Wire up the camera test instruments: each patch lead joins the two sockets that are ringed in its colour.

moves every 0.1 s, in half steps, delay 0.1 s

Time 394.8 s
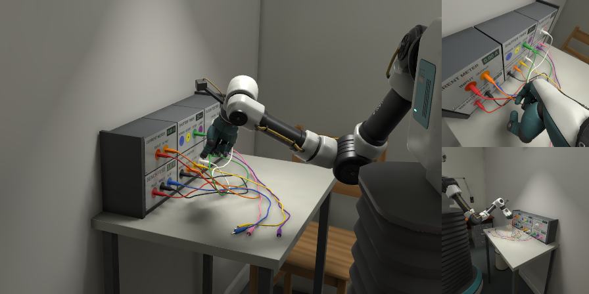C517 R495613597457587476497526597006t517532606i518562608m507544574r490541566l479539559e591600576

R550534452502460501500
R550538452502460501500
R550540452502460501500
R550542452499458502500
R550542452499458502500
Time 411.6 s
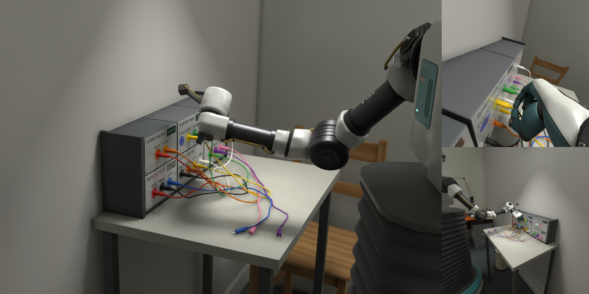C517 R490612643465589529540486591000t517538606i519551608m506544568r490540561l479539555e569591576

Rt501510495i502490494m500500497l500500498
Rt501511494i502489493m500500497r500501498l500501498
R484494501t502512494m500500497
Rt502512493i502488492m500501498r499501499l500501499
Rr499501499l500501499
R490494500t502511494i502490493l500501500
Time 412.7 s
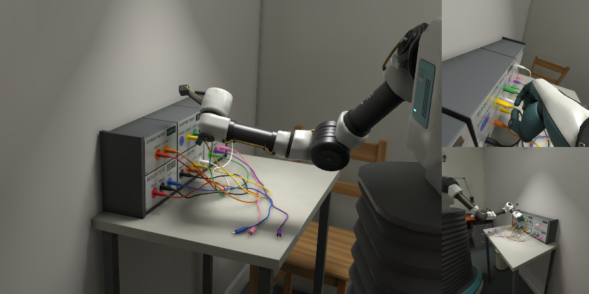C517 R490613643464589529539486591004t518533606i518560607m507544570r490541563l479539558e571592577

R507476491498498499500t500499500m500500502r500500502l500500502
R512466481498492499500m500499503r500500502
R517464468496484499500m500499503r500500502
R525474448494476501500m500500502
R532490426492470501500
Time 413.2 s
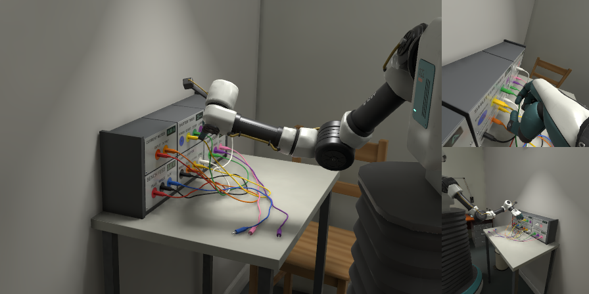C517 R493607637462590523531488595005t518532606i518562608m507543573r490541566l478539560e577593580

R538512408490466500500
R538526398490464500500
R538536393490464500500
R538538393490464500500
R537540394488464499500
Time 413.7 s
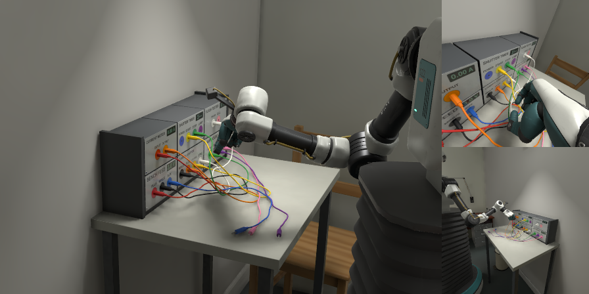C517 R502613612458591504501496600005t518532606i518562608m507543574r490541566l479539560e598600578

R535542396488464499500
R535544396490466500500
R535548396490466500500
R534548397490466500500
R534550400490466500500
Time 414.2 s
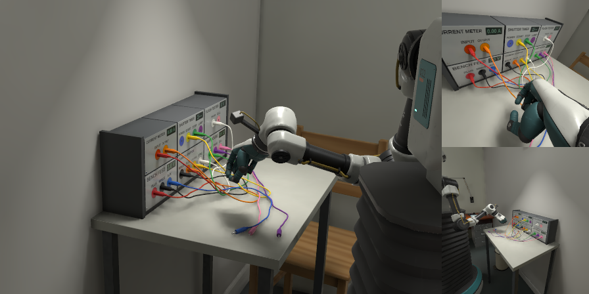C517 R512625586460590484472504596005t518532606i518562608m507543574r490541566l479539560e614607565

R533552402490466500500
R529554414490468500500
R522552429492470501500
R516544454493476499500
R508534473496482499500
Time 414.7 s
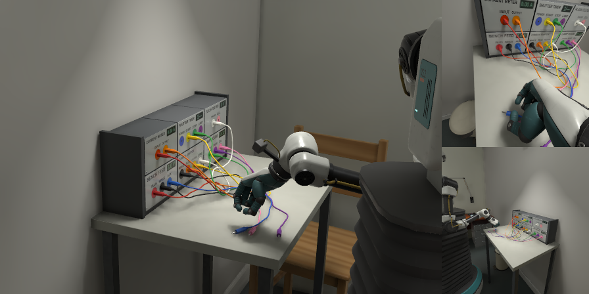C517 R519638567466589468448511585005t518532606i518562608m507543574r490541566l479539560e626609550

R503520490496490499500
R498508496
hold
hold
hold
hold
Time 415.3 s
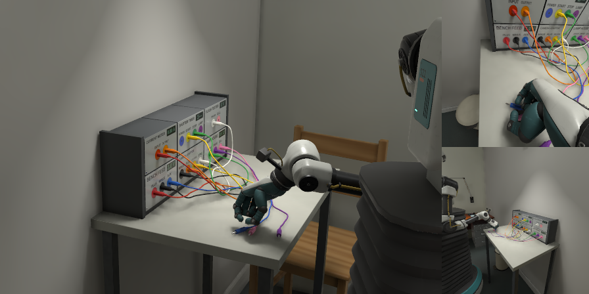C517 R519641565468588465445513582005t518532606i518562608m507543574r490541566l479539560e627609551

hold
R496500499
hold
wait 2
R494506501502496501500
R491514505503494500500
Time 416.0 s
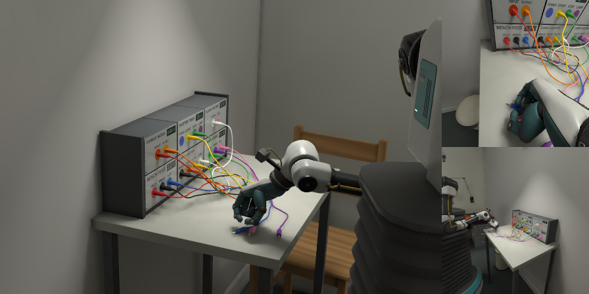C517 R518641566468588465444512582005t518532606i518562608m507543574r490541566l479539560e627609551

R487526510501494498500
R485530509500494500500
R491526505
R497516500500498500500
hold
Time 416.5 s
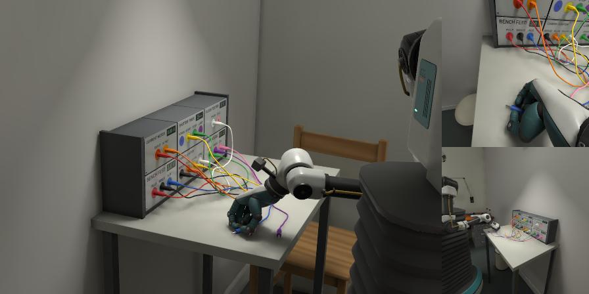C517 R516648568470588464441512580005t518532606i518562608m507543574r490541566l479539560e626609554

R500500497
hold
Rt500504500i501495500
hold
Rt500504500i501495500
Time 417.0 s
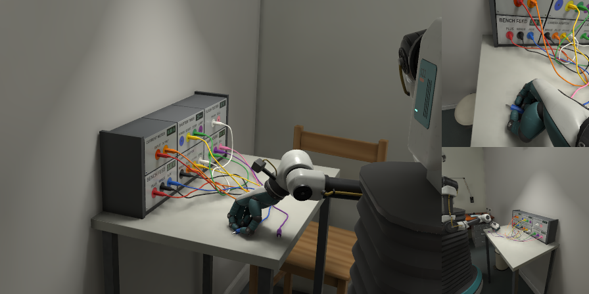C517 R516648567470588464441512580001t518535606i519559608m507543574r490541566l479539560e626609554

Rt500497500i500497500
Rt500499499i500498498r500500499
Rt500503498i500496497m500500498r500500497l500500498
Rt501506497i501496497m500500497l501500497
Rm500500497r500500497
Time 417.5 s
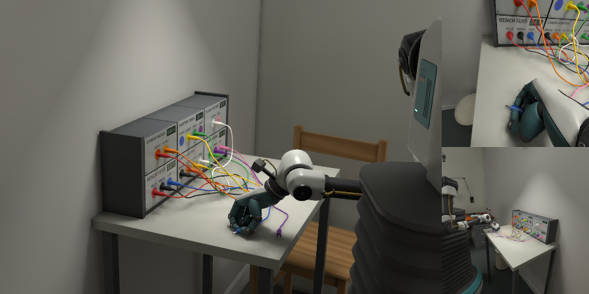C517 R516648567470588464441512580001t518535606i519557607m507543572r490540564l479539558e626609554

R496498499t501505498i501496498m500500497r500500497l501501497
R490496503t500503499i500497499m500500497r500500497
R481496505t500502500i500498500m500500497r500500497l500500498
R471496511i500498499m500500497r500501498l500501498
R469498511
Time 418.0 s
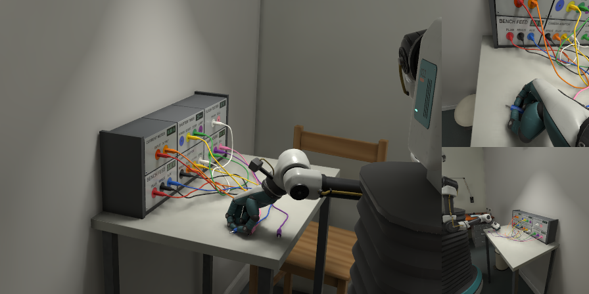C517 R513648569470588464441512580000t518535606i518557608m507544567r490541560l479540554e622609555

R473500509t500503499i500497499
R482500504
hold
R498498499t500502499i500498499
Rt501500500i500500499
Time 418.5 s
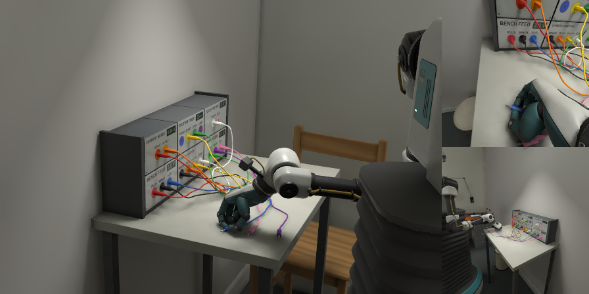C517 R509648570470588464441512580000t517535606i518557608m507544566r490541559l479541553e618609556

Rt500498500i500502500
Rt500495500i499505500
Rt500495501
Rt500498500i500504500m500500501r500500501l500500501
Ri500503500
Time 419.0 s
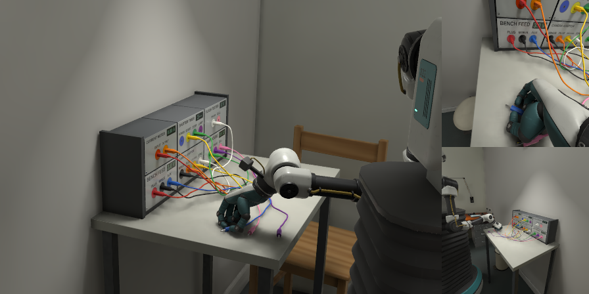C517 R509648570470588464441512580007t518530606i518562608m507543567r490541560l478541554e618609556

Ri500503500
hold
hold
Ri499501500
hold
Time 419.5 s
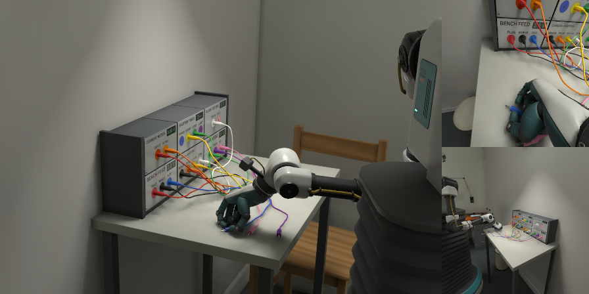C517 R509648570470588464441512580008t518531606i518564607m507544567r490541560l478541554e618609556

hold
hold
Ri500500501
R500500497502500501500
R502500497505504504500i500499501
R506502499508508509500
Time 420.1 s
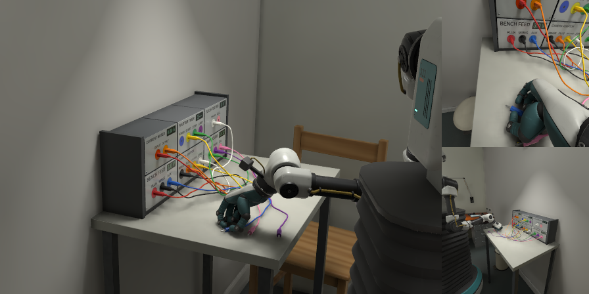C517 R509648570469588465441511580008t518531606i518564608m507544567r490541560l478541554e619610555

R508504499511512511500
R508504499513514513500
R510504497510512510500
R507502498507508508500
R503502500i499501500
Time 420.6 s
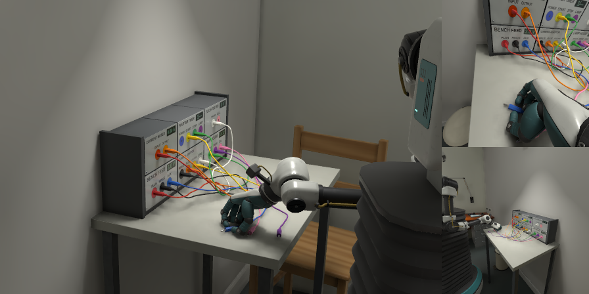C517 R511649571458588476448498586007t518531606i518563608m507544567r490541560l478541554e624610548

hold
hold
Rt499505501i500495500m500500507r500499506l501498505
hold
Ri501495500
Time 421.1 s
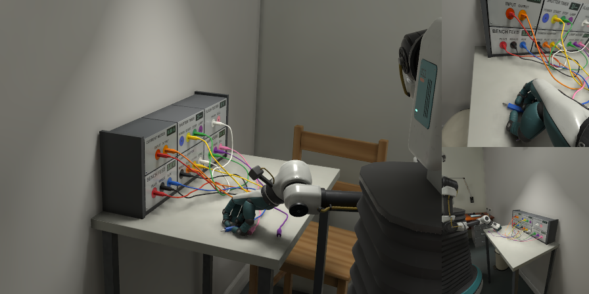C517 R511649571457587477449498586002t518534606i518560608m507543573r490540565l479539558e624610547

Rt499502500i501495500
Rt499498499i500498499
Rt499500498i500497497m500500499r500500499l500500499
Rt500503498i501496497m500500497r500500497l500500497
Ri501496498l501500497
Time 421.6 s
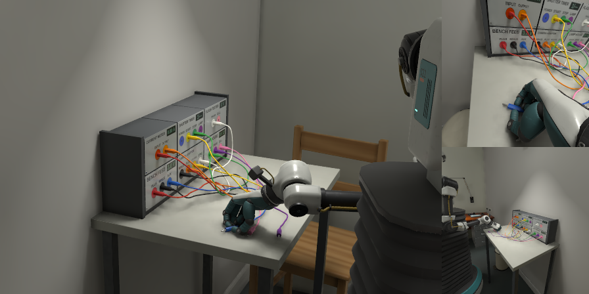C517 R511649571457587477449498586001t518534605i519557607m507544573r490540565l479539558e624610547

Rt500505499i501495499m500500497r500500497
Ri501495498m500500497r500500497l501501497
Rt500505498i501494498m500500497
Rt500506498m500500497r500500497l500500498
Ri501494497m500500497r500500497l500500498
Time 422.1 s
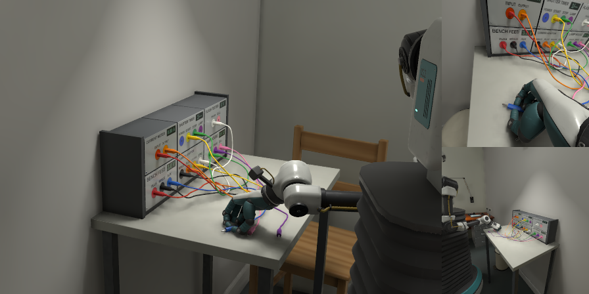C517 R511649571457587477449498586000t518535605i519556608m507544568r491540560l479540554e624610547

Rt500507497i501492496m500500497
R498496499t501512494i502488493r499501498l500501499
R498492499t501513493i502487492m500501498l500501499
R498478499500506500500t501512495i503489494m500501498
R497464500501512498500t500508497i501492496r500501499l500501499
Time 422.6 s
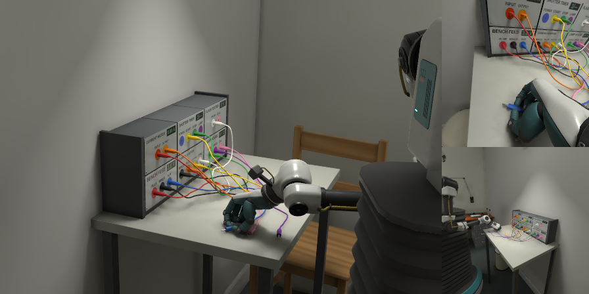C517 R511647571457588477450498587000t518535606i519556608m507544564r490541557l479541552e624610547

R493448509503518500500t500506498i501494497m500501499
R489438524504522498500r500501499l500501499
R483434542504526498500t501506497r500501499
R477436558504528498500t501507496i501493496
R471436574506528499500t501506497r500501499
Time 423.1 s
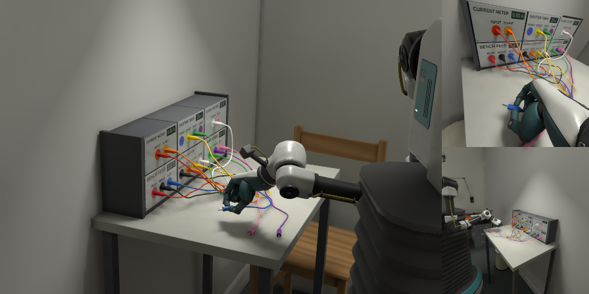C517 R508634579455588488467496594001t518535606i519556608m507545563r490542556l478542551e616611550

R470438581506528499500i501494497
R469440582504528498500
R470442581504530498500
R469444582504530498500t501507496i502493496
R468444584505530496500t500506497i501494497
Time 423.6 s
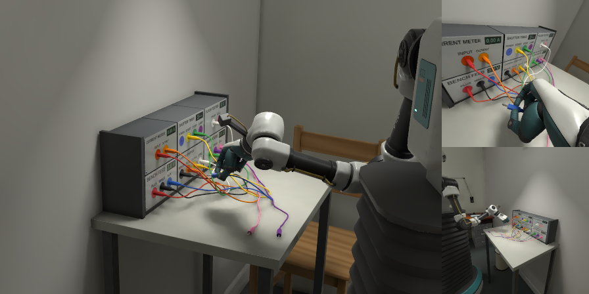C517 R501620601454589502492493599001t518535606i519556608m507545563r490543556l478542551e600607566

R468446587507530498500t501506497
R469450585506530499500
R469454585506530499500
R469460580504530498500
R470476568504530498500t500507497i501493496
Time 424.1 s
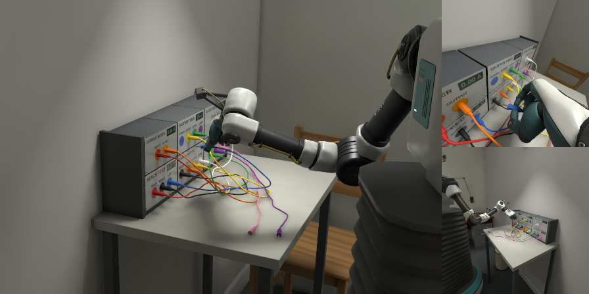C517 R493608623458589517517490598001t518535606i519556608m507545563r490543556l478542551e582598574

R471492554506528499500t501509496i502492495
R474510533506526499500t501510495i502490494
R479518517504522498500t501511494i502489494
R486518505503516500500t501510495i502490495
R492512501503508500500t501506497i501494497
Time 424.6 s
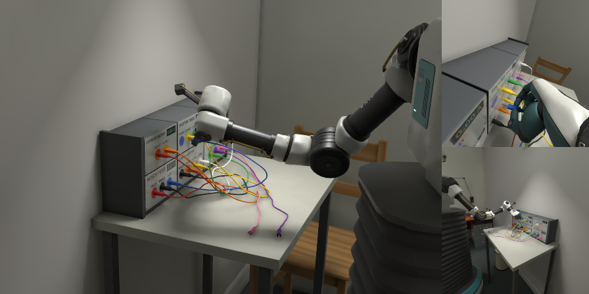C517 R487611632464589527536486592001t518535606i519556608m507545563r490543556l478542551e568594570

R497504500502504501500
hold
R502496497
hold
hold
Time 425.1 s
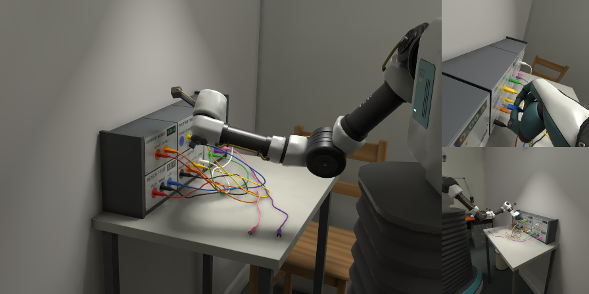C517 R486612633464589529538486591001t518535606i519556608m507545563r490543556l478542551e567594570

hold
hold
R504496498
R507496498
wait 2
R501494498
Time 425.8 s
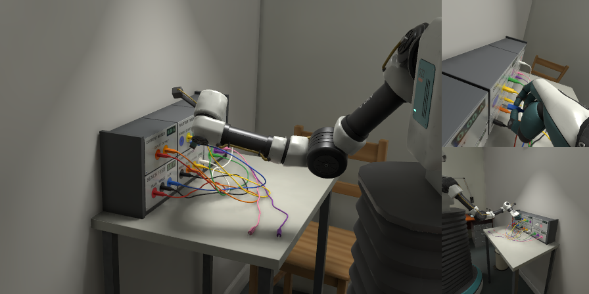C517 R487612633464589528538486591001t518535606i519556608m507545563r490543556l478542551e568594570

hold
R498496499
R494496501502502504500
R490496503504504505500
R488496503504504505500
R486496505502502504500
R488494503
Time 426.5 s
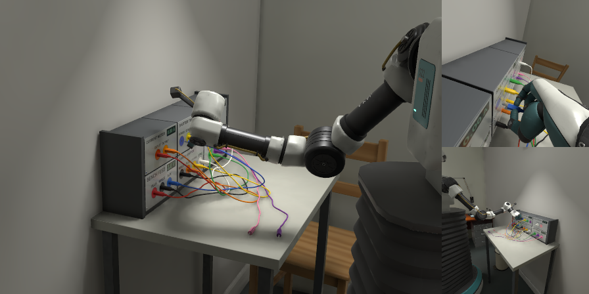C517 R484612634462587531540486590001t518535606i519556608m507545563r490543556l478542551e565593569

R493496502
R494496501
hold
hold
Rt501507497i501493496
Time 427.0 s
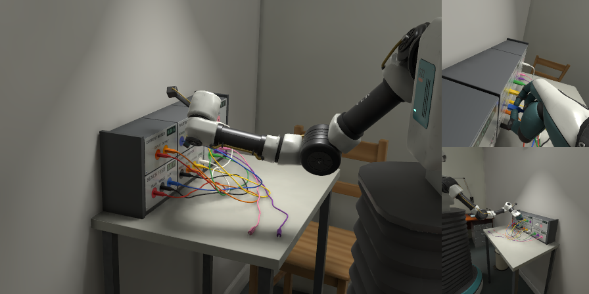C517 R482612634462587531541486590001t518535606i519556608m507545563r490543556l478542551e564592569

Ri501494496
Ri501493496
Rt501510495i502491495
R497496500t502512494i503489493
R493498499t502514493i503487492
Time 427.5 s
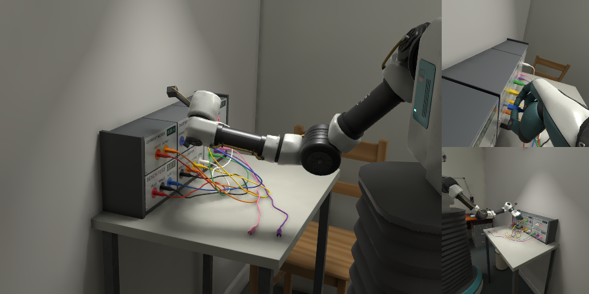C517 R482612634462587531541486590001t518535606i519556608m507545563r490543556l478542551e564592569

R490496500t502516492i503486491
R490498500t503516491i504485490
hold
hold
hold
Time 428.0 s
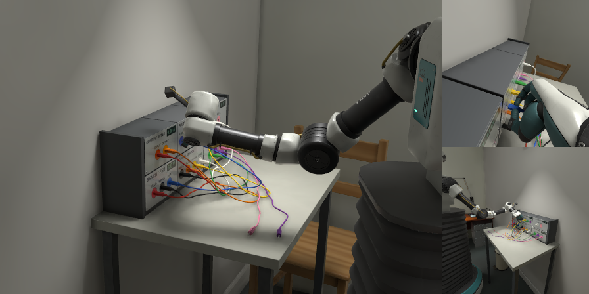C517 R481612635462587531541486590000t518536606i519556608m507545563r490543556l478542551e562591568

hold
R498496499t501508496i501492496
R502496497t500499500i500499500
R506496495t500498500i500502500
R513498493t500496500i499504500
R529500489
R540500488t500505500i500499499m499498512r500497511l501497509
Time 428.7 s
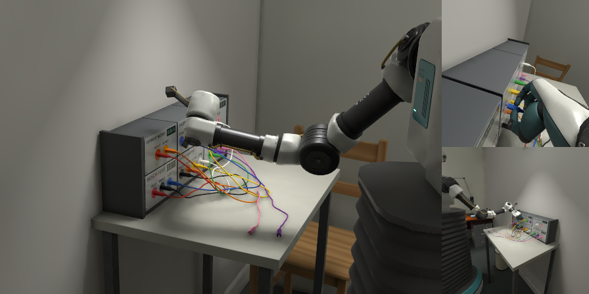C517 R482612634462587531541486590005t518532606i518559608m507545563r490543556l478542551e565593569

R536498490t500505500i500499499
R525498491t500504500r500499508
Rt500502500
Rt500502500
R498496499t500502500
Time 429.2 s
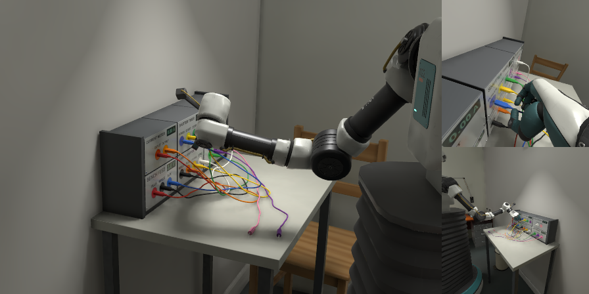C517 R488612632462587531541486590000t518537606i518559608m506543574r490540566l479539560e570595570

Rt500502500
R498494499t500502500
R496494499t500503500
R492494501t500503500
R489494501t501504500
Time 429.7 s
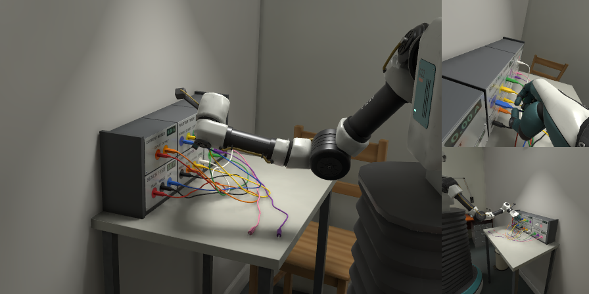C517 R487612633462587531541486590000t517539607i518559608m506543574r490540566l479539560e569595570

R486494502t501499500
R486494502t501503497i501495498m500500499r500500499l500500499
R488496503m500500497r500500497l500500498
R489494501l500500498
R489494501t502504499m500500497r500500497l500501498
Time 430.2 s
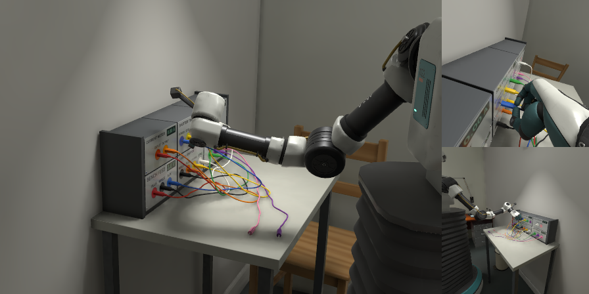C517 R485612633462587531541486590000t516540605i519558607m506543572r490540564l479539558e566593569

Rt502504498i501496498m500500497l500501498
Rt502505498i501495498r500501498l500501498
Rm500501498r500501498l500501498
Rt502506497i501494497m500501498r500501498
R489496501
R486496499t502507496i501493496m500500498r499501498l501500498
R484496498
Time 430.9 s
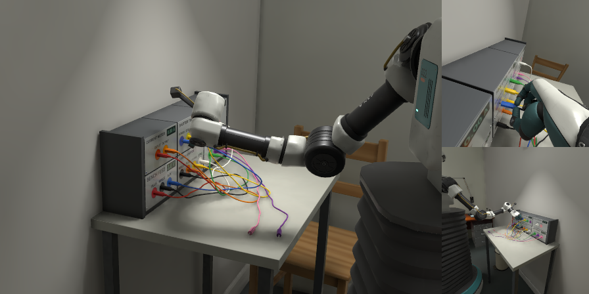C517 R485612633462587531541486590000t516541605i518558607m506544567r490541560l478541554e566593569

R484500498t503508496i502491496m500500498r500501498l500500498
R487500497
R487496497t503510495i502490496m500501498r500501498l500501499
R491494498
R493492499500500500500
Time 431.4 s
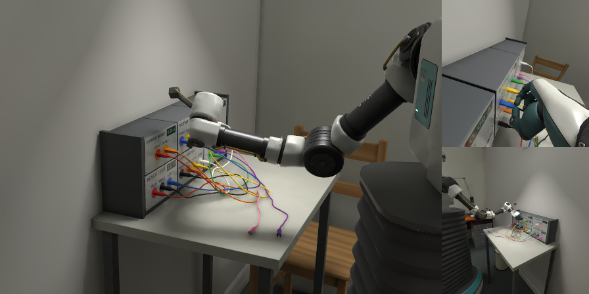C517 R483612633462587531541486590000t517541605i519558607m506545564r490543557l478541552e565593568

Rt502510494i502489494m500500499r500500499l500500499
R494496501
R493498499
hold
hold
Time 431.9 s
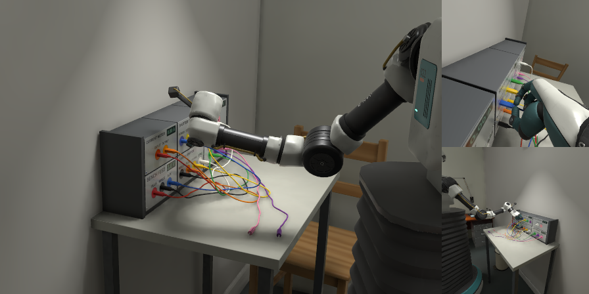C517 R484612633462587531541486590000t518541606i520558608m506545563r490543556l478542551e565593568

hold
hold
R499500504t500507496i500492496
R505502506t500502499i500498499
R509502505t500499500i500502500
R510500503t500497500i500505500
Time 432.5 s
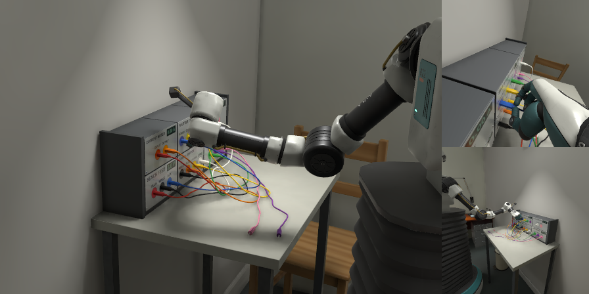C517 R484612633461587531541486590000t518540606i520557607m506545563r490543556l478542551e566593569

R510496500t500496500i500506500
R508486496i500502500
R509474489500494500500
R508464483500488500500t500496500i500501501m500499502r500499502l500499501
R515466471498480499500t500495501i499501500m500499506l501499504
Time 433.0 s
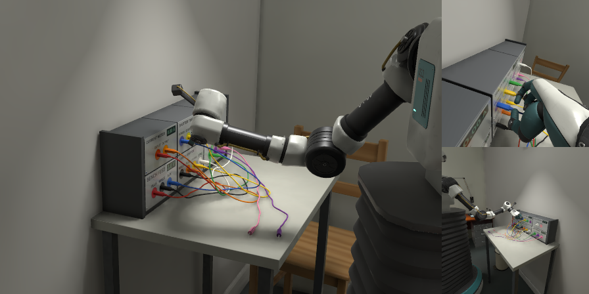C517 R486608633461587530538486592003t518535606i520562608m506545564r490542557l478541551e568594570

R519472459498474499500m500498507r500498506l500499503
R523488447498468499500t500498500i499500500m500500506r500499504l501499505
R523504437497462500500i499500500m500500505l500500503
R524518430496460499500r500500502l500500503
R524522427497460498500m500500502r500500502l500500502
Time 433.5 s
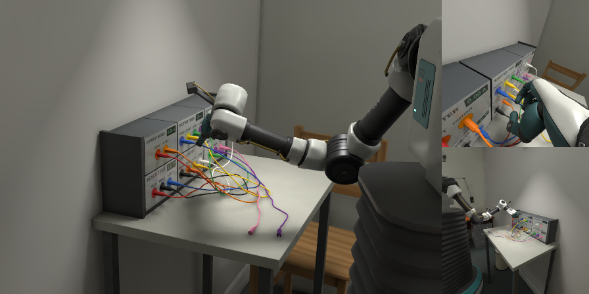C517 R490607619455588516511488599007t518531606i518563608m506543573r490541562l478540557e583600572

R524526427497460498500r500500502
R524530427498460499500r500500502
R522534429497460500500r500500502l501500501
R522536429496460499500
R522538429496460499500
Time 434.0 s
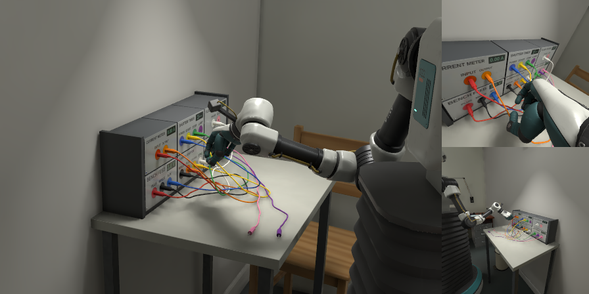C517 R496616601454589498477490597007t518531606i518563608m506543574r490541565l479540559e599605570

R522540429497462498500l500499501
R519540433498464499500
R515536441497468500500
R512528456497476500500
R509518472498484499500
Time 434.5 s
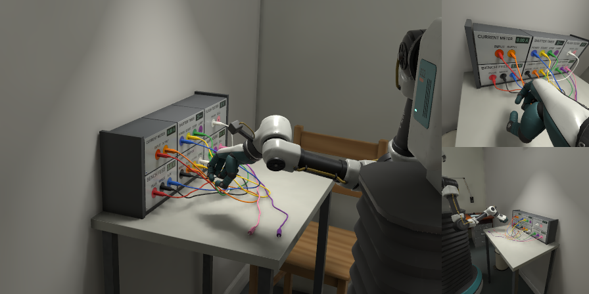C517 R501625585457589484450492586007t518531606i518563608m506543574r490541566l479539560e611607565

R504508485
hold
hold
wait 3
R498498499
R497498498
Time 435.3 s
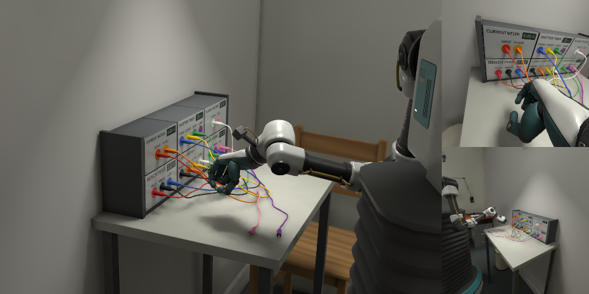C517 R501627584458589482447492585007t518531606i518563608m506543574r490541566l479539560e612607565

hold
hold
hold
B501498495
B505494482
B510487463
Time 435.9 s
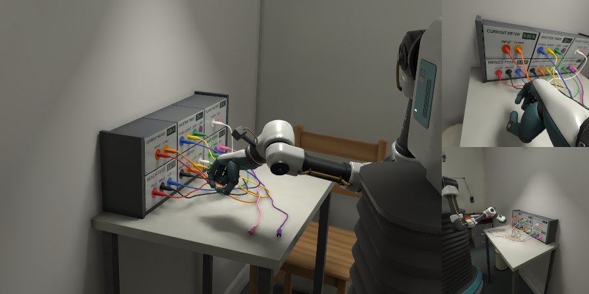C517 R502627585458589483448492585007t518531606i518563608m506543574r490541566l479539560e613607565

R498500503 B513481446
B515477438
B515477438
B513481447
B509487463
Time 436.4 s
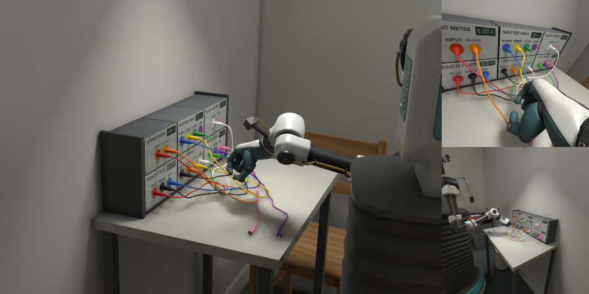C517 R515627615456589491465493594007t518531606i518563608m506543574r490541566l479539560e622607574

B504494483
hold
hold
hold
hold
